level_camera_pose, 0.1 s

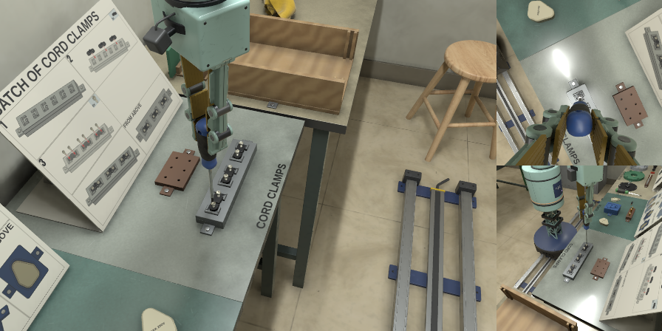R -64 506 573, 0 100 0, -63 0 78, 32. Camera 726, 0 71 70, 100 0 0
R484627393500600500437500578032

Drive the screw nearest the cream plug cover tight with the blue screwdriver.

R484627393500600500416500554000
